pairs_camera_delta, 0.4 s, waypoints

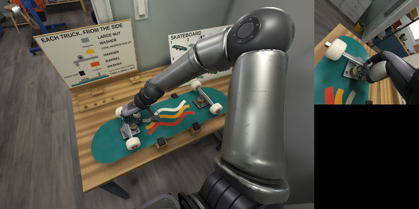R -104 72 592, 0 62 79, -100 5 -4, 15, tips 13 20 104, 13 59 105, 5 37 63, -9 34 56. Base. Head -25 52. Camera 636, 0 -62 -79

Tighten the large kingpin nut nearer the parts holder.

rotation rx=-0.1 ry=+0.6 rz=+0.8 grip=-9 thumb thumb_x=+0 thumb_y=+6 thumb_z=+0 index index_x=+0 index_y=-7 index_z=+0 middle middle_x=+0 middle_y=+0 middle_z=-1 ring ring_x=+0 ring_y=+0 ring_z=+0 | base forward=+0 left=+0 turn_left=+0.0
